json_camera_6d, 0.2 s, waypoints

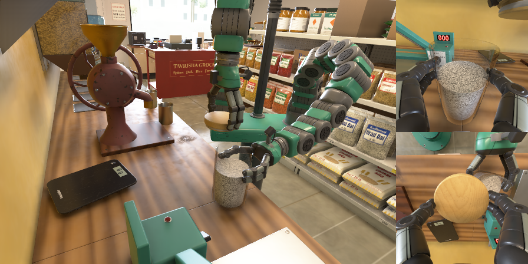R 68 -41 648, -4 90 44, 49 40 -78, 91, tips 0 -56 146, 12 52 147, -12 52 147. L 102 90 627, -87 27 -40, -49 -40 78, 91, tips 0 56 146, 12 -52 147, -12 -52 147. Camera 465, 4 -90 -43
{"right": {"position": [0.068, -0.041, 0.648], "rotation": [0.873, -0.181, 0.452, 0.485, 0.401, -0.777], "gripper": 0.091, "thumb": [0.000, -0.056, 0.146], "index": [0.012, 0.052, 0.147], "middle": [-0.012, 0.052, 0.147]}, "left": {"position": [0.102, 0.090, 0.627], "rotation": [-0.053, -0.877, -0.477, -0.485, -0.395, 0.780], "gripper": 0.091, "thumb": [0.000, 0.056, 0.146], "index": [0.012, -0.052, 0.147], "middle": [-0.012, -0.052, 0.147]}}

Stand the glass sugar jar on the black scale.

{"right": {"position": [0.087, -0.015, 0.607], "rotation": [0.873, -0.179, 0.453, 0.486, 0.395, -0.780], "gripper": 0.076, "thumb": [0.000, -0.019, 0.141], "index": [0.012, 0.021, 0.144], "middle": [-0.012, 0.021, 0.144]}, "left": {"position": [0.102, 0.090, 0.627], "rotation": [-0.053, -0.877, -0.477, -0.483, -0.396, 0.781], "gripper": 0.076, "thumb": [0.000, 0.019, 0.142], "index": [0.012, -0.022, 0.144], "middle": [-0.012, -0.022, 0.144]}}
